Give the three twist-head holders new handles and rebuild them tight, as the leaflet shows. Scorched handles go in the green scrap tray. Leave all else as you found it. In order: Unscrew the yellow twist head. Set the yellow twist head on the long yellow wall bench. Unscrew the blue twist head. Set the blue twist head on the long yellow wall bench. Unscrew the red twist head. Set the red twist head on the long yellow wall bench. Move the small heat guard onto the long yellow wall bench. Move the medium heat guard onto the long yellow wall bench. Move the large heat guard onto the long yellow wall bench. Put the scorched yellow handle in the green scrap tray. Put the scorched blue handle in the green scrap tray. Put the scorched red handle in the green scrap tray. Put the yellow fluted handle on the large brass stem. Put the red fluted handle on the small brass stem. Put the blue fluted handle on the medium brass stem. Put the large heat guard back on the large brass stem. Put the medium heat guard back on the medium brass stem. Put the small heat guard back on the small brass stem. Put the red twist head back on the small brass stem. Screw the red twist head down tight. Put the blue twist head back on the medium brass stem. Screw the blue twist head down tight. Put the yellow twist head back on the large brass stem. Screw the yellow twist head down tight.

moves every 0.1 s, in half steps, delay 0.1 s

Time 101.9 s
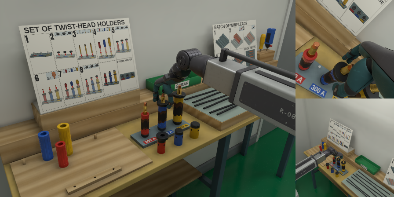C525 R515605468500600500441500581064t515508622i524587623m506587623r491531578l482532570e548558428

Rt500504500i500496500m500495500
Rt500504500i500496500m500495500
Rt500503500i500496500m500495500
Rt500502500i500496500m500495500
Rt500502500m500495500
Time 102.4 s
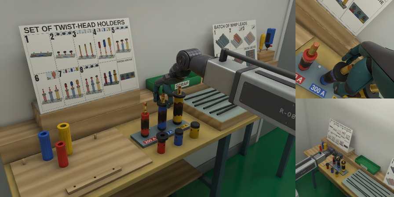C525 R515605468500600500441500581054t515512622i523582623m506581623r491531578l482532570e548558428

Rt500503500i500497500m500495500
Rt500503500i500497500m500495500
Rt500504500i500496500m500495500
Rt500499500i500496500m500500499
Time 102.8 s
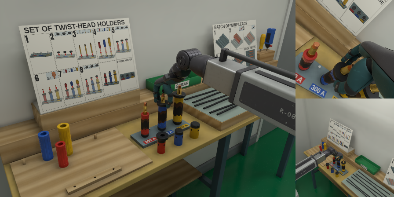C525 R515605468500600500441500581047t515515622i523578623m506576623r491531578l482532570e548558428

Ri500494500m500501500
Ri500494500
hold
Rt500508499i500495499m500496499r500500499
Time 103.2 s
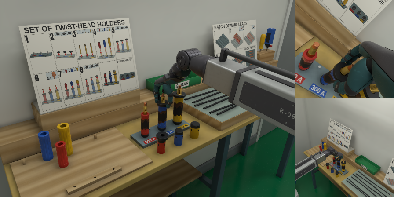C525 R515605468500600500441500581047t515513622i524574623m506576623r491531578l482532570e548558428

Rt501516498i499492499m500492498r500499496l501500497
Rt501521496i499489498m500490497l502499496
R500492502r500499496
R500476502t501521495i498486497m499489497r500499496l502500496
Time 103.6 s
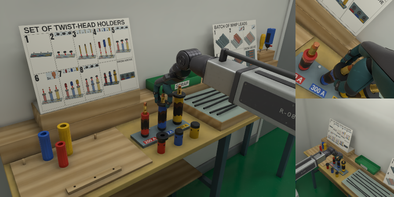C525 R514605468500600500441500581042t515516622i524573623m506574623r492530575l482531567e548558428

R500454502r500499496l502500496
R500432502t502521495i498487498r500499496l501500496
R505428493500492500500r500499496l501499496
R516436480500476500500
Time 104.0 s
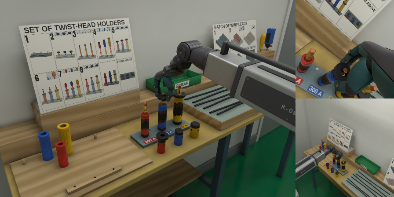C525 R515594468500600500441500581042t515516622i524572623m506574622r492529571l484531562e549547428

R533462458500454500500r500499496l500500497
R548500436498430500500
R555540427498420498500r500500496
R550576433498426500500
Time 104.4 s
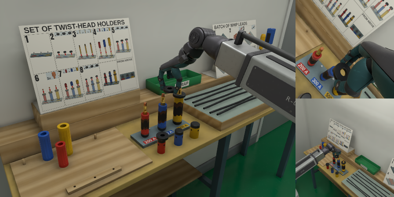C525 R521588459500600500419500559042t515516622i524572623m506574622r492528568l483530558e558544426

R538596449498442500500
R524604467498462500500m500491498r500500497l500501499
R512600482498480500500
R505590491498490500500
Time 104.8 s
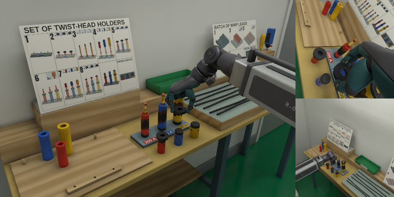C525 R529606448500600501402500520042t515516622i524572623m506574623r492528566l483531557e569559424

R502570498
R500548500
R500526502
R500510500t502518496i499489498m501492498r500501498
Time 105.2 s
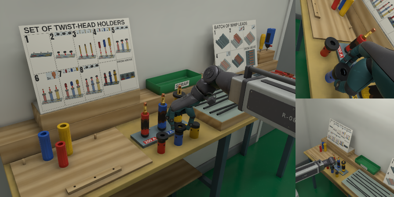C525 R530621447500600500401500516042t515516622i524572623m506574623r492528564l483531556e569571424

Rt501515497i499491498m501493498
Rt501517496i499489498m500492498
R500504502t502519496m500491498
Rt502522495i498488498
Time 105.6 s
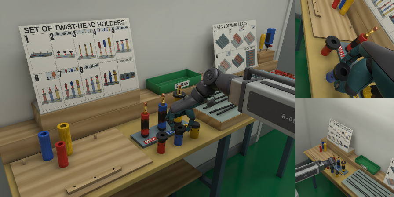C525 R530622447500600500401500516042t515516622i524572623m507574623r492529563l483531556e569572424

Rt501511498i499494499m500495499
R500502502t500499500i500499500m499500500r500500501
Ri500501500m500501500r500500501
Rt500499500r500500499
Rt500499500i500501500m500501500r500500499
Rt500499500i500501500m500501500r499500500
R500492500t500495500i500506500m500506500r500500501l500500501
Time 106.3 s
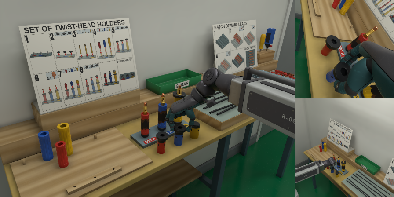C525 R530622447500600500401500516046t515514622i524574623m506576623r493529564l483531556e569572424

R500476500t500493500i500511500m500509500r500500503l500499505
R499448504500502500500t500491500i500513500m500511500r499501509l500500509
R499416510500504500500t500495500m500508500l500501510
R501394524500514500500t500499500l500501505
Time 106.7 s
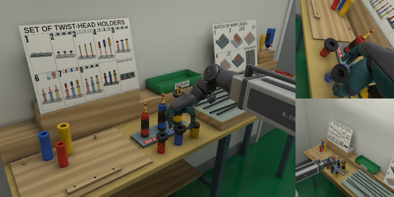C525 R530617447500600500401500516063t515507622i524584623m506585623r492529568l482531561e569568424

R504384546500530500500r500501503l500501504
R505394576500550500500r500501503
R507416602500568500500r500501503
R508448614500574500500r500501502l500501502
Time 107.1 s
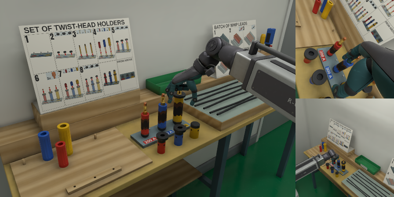C525 R531594456500600500407500536068t515506622i524589623m506589623r491531576l482532567e569549428

R508484610500572500500l500501502
R507522588502556500500
R503556554504536500500l500500501
R501568528502518500500l500500501
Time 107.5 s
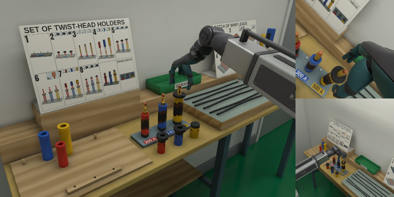C525 R532591479500600499437501578068t515506622i524589623m506589623r491532578l482533569e563548438

R501558510502508500500
R500538504
hold
hold
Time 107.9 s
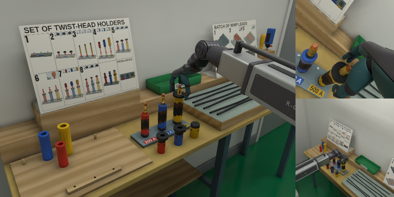C525 R532601481500600500441500581068t515506622i524589623m506589623r491532578l482533570e563554438

hold
Rt500504500i500499500m500497500
Rt500505500i500497500m500495500
Rt500505500i500496500m500495500
Ri500496500m500495500
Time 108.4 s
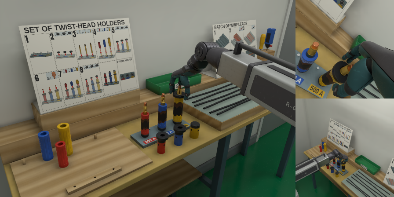C525 R532601481500600500441500581062t515509622i524586623m506585623r491532578l482533570e563555438

Rt500502500i500495500m500495500
Rt500502500i500495500m500495500
Rt500502500i500496500m500495500
Rt500503500i500496500m500494500
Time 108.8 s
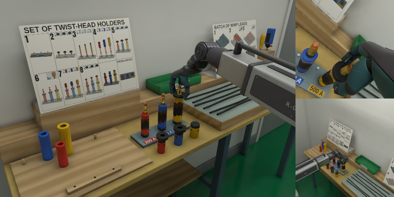C525 R532601481500600500441500581054t515512622i524581623m506580623r491532578l482533570e563555438

Rt500504500i500495500m500494500
Rt500499500i500495500m500500499
R500502500i500495500
Rt500506499i499498500m500496499
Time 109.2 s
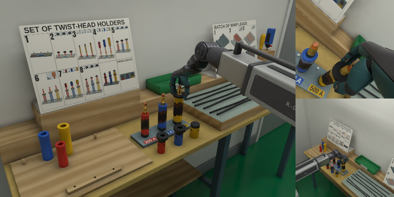C525 R532601481500600500441500581050t515512622i524576623m506577623r491532578l482533570e563555438

Rt501515498i499495500m500491499r500499497l501499498
Rt501521496i499490499m500488498r500499496l501499496
R500490502t501521496i499489498m500488497r500499496l502499496
R500474502t501522496i499488498m499486497r500499496l502500496
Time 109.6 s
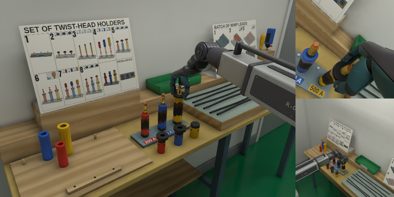C525 R532601481500600500441500581046t515514622i524575623m506576623r492531575l482532567e563554438

R500452502t501522495r500499496l501500496
R500434502r500499496l501499496
R505432493500492500500r500499496l501499496
R513446478500478500500m500487496r500499496l501500496
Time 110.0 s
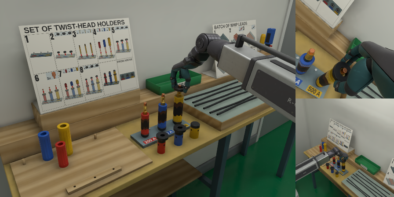C525 R533592481500600500441500581046t515514622i524574623m506575623r492530572l483531562e563547439

R529468458498460498500r500499496l500500497
R545490438498440498500r500499496l500500498
R550518429498432500500r500500496
R544550436498438502500
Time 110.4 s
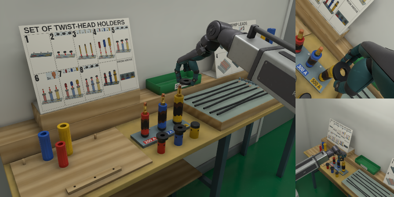C525 R540585470501600501418500557046t515514622i524574623m506575623r492528567l483531558e576542435

R534576451498452500500
R524592467498466500500r500500497
R514596480498480500500
R509592489498488498500
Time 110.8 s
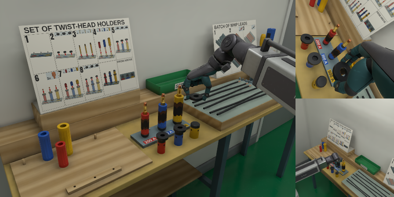C525 R546598461500600501405500530046t515514622i524574623m506575623r492529565l483531557e582552433

R503584494
R502576498500498500500
R500562498500498500500
R500542500
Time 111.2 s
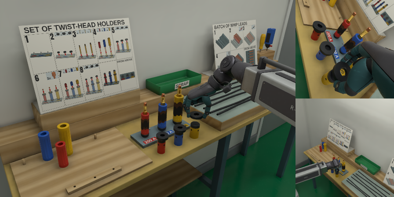C525 R547616460500600500403500525046t515514622i524574623m506575623r492528565l483531557e583567433

R500524500
R500510500
hold
hold
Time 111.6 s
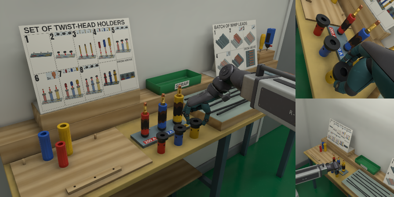C525 R548622459500600500403500524046t515514622i524574623m506576623r492528565l483531557e583572433

Rt500511498i499495499m500493498r500500499l500501500
R498502502t500501500i500501500m500501500r500500499l500500499
Rt500499500r499500500l500500501
Rr500500501l500500501
Rt500499500i500501500m500501500r500500501
R500498500t500499500r500500499
R500484500t500495500i500505500m500505500r500501500
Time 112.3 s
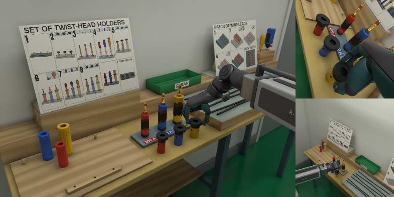C525 R548622459500600500403500524051t515512622i524577623m506578623r492528565l483531557e583572433

R500466502t500493499i500510500m500509500r500500503l500499505
R499436504500502500500t500493500i500511500m500510500r499502506l500500509
R495408507500504500500t500497500r499501508l500500506
R491388511500510500500t500501500r499501506l500500505
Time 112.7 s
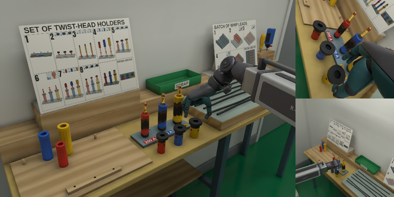C525 R547612460500600500403500525068t515505622i524587623m506587623r492530571l482530563e583566433

R485382522500518500500t500501500r500500504l500502506
R474394537500534500500r500501503
R464414553500548500500r500501502
R456446566500560500500r500501501l500501502
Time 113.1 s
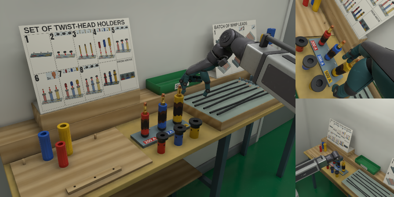C525 R544590465501600500409500542068t515506622i524589623m506589623r491531577l482532568e580547434

R450480571500564500500
R455520562502556500500
R467552546502544500500l500500501
R481572529502526502500
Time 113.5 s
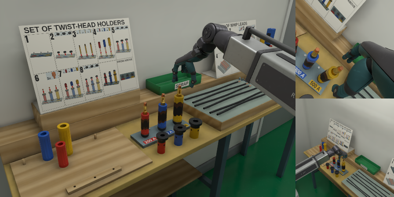C525 R534590479501600499437501577068t515506622i524589623m506589623r491531578l482532570e565545439

R490578513502512502500l500500501
R497570504
R498556502502502500500
R500532502
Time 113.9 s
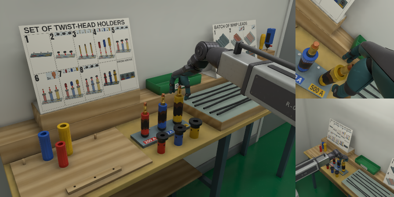C525 R533603481500600500441500581068t515506622i524589623m506589623r491531578l482532570e563554439

R500512500
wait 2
R500500502t500502500m500499500
Rt500506500i499497500m500495500
hold
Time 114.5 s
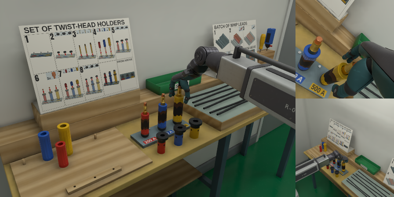C525 R533605480500600500441500581068t515506622i524589623m506589623r491531578l482532570e563558438

Ri500496500m500495500
Ri500496500m500495500
Rt500501500i500495500m500495500
Rt500502500i500495500m500494500
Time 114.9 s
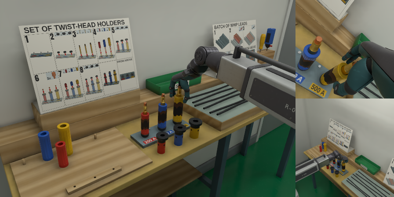C525 R533605481500600500441500581057t515511622i524584623m506583623r491531578l482532570e563558438

Rt500503500i500496500m500494500
Rt500503500i500496500m500494500
Rt500503500i500495500m500494500
Rt500504500i500495500m500494500
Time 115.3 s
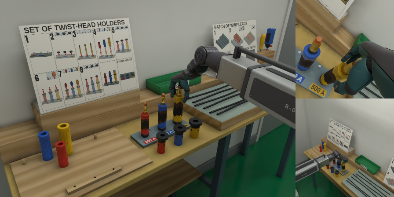C525 R533605481500600500441500581048t515514622i524579623m506575623r491531578l482532570e563558438

Ri500495500m501494500
Rt500504500i500494500m501499500
Rt500503500i500495500
Rt500505500i500494500m500500499
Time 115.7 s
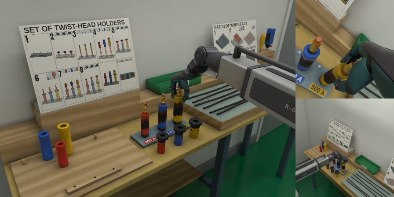C525 R533605481500600500441500581038t515518622i524572623m507571624r491531578l482532570e563558438

Rt500506500i500499500
Rt500506500
Rt500507498i499494499m500494499l501500500
Rt501513496i499489498m499490497r500499496l501499497
Rt501514496i499489498l502499496
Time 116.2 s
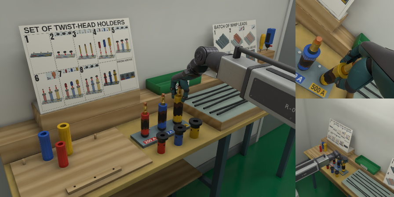C525 R533605481500600500441500581034t515522623i524570623m507572623r491531578l482532570e563558438

R500496502t501515496i499490498m499491497r500499496
R500474502r500499496l502500496
R500444502r500499496l501499496
R500414500r500499496l501499496
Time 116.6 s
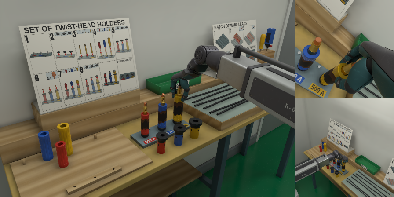C525 R533603481500600500441500581032t515522622i524568623m506570623r492530574l483531565e563556438

R500390500t501516496r500499496l501499496
R498378502t501518495i498490498m500490497r500499496l501500497
R498380502t502520494i498489498m500489497r500499496
R498390502t502521494i498488498r500499496l500501498
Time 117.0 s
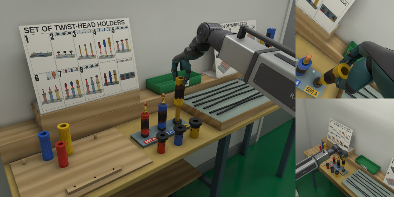C525 R533579481500600501441500581032t515522622i524568623m506570623r492529569l484530559e563533439

R499404504r500500496
R493432523498502500500t501521494l500501498
R486464548
R474492584500504500500r500500497
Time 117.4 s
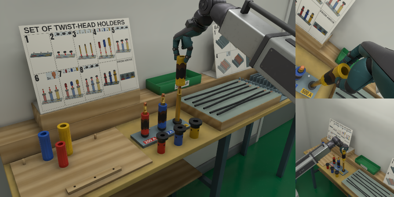C525 R532561483500600500442500581031t515522622i524568623m506570623r492528565l483531557e561520444

R468514613500506500500
R462528630500506500500
R460536632502506500500
R461542624502508500500
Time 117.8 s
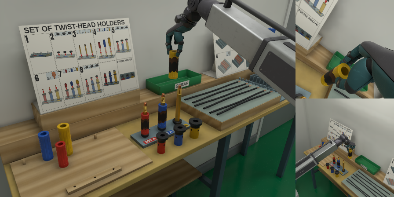C525 R526563503501600499444501583031t515522622i524568623m506570623r492528564l483531556e554521462

R467548611
R475558588502504502500
R482566565502504502500
R490576533
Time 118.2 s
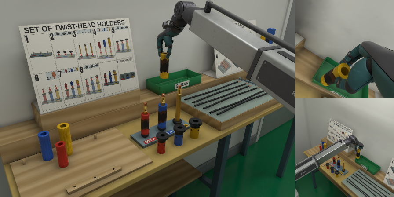C525 R518575528500600499448501585031t515522622i524568623m506570623r492528564l483531556e545532486

R495582511
R500570500
R500550498
R502526498
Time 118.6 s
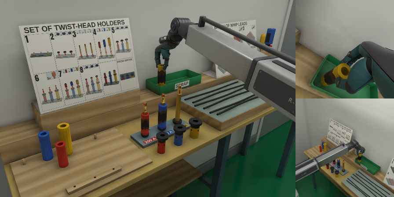C525 R517590531500600499449501586031t515522622i524568623m506570623r492528564l483531556e545545487

R500508500
hold
hold
Rt501516496i499491498m501492498
R500502500t500505499i500497499m500497499r500500499
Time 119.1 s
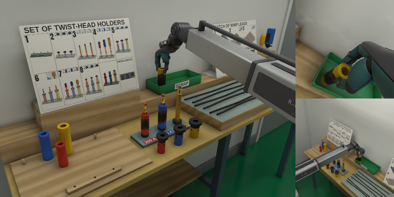C525 R517592531500600500449500586031t515522622i523567623m506570623r492528564l483531556e545546487

Rt500499500i500501500m500501500r500500501
Rr499500500
Ri500501500m500501500r500500499
R500498500t501500500i500501500m500501500r500500499
R500480500t500498500i500503500m500503500r501500500l500500501
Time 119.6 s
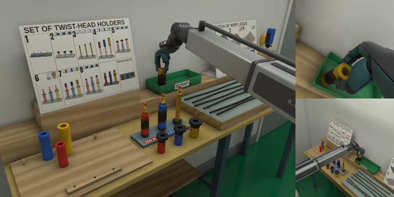C525 R517592531500600500449500586035t514520622i524569623m506571623r492528565l483531556e545546487

R500462498t500494500i500508500m500506500r500500503l500500502
R499460478t500492500i500511500m500509500r499501506l500500508
R502470451500498500500i500510500m500508500l500500510
R504478419t500497500r499502508l500500505
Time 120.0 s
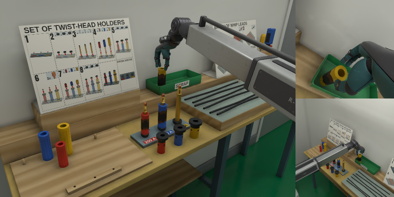C525 R517586529500600500449500586047t515515622i524576623m506577623r492528568l483531559e545541485

R503480393500496500500t500500499r500502506l500500505
R503482375500496500500t500501500r500501503l500500505
R506486370498494500500r500501503l500501506
R504486369498494498500l500501503
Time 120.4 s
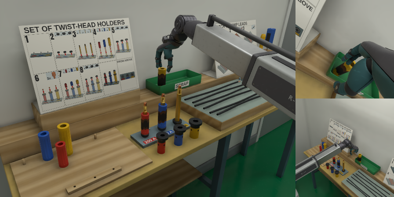C525 R518581505500600501446499584054t515513622i524582623m506582623r492531576l482531568e548537458

R500488373498494498500
R492490386l500501501
R486496405498496500500
R481520428498496500500
